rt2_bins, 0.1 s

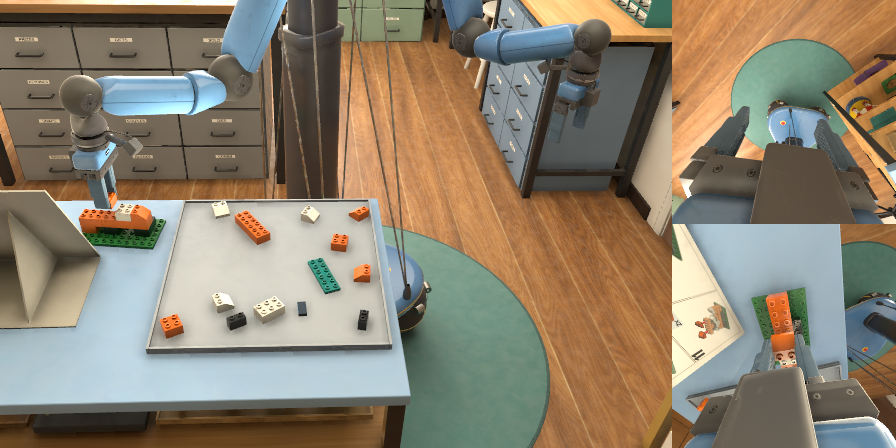R 66 -710 951, 0 0 -100, -69 73 0, 30. L 551 217 984, 0 0 -100, 0 -100 0, 94. Base. Camera 1158 -1092 1698, -58 55 -60, 67 74 2

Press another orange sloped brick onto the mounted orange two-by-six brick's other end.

0 128 128 125 128 128 128 254 128 128 128 128 128 128 0 128 128 128
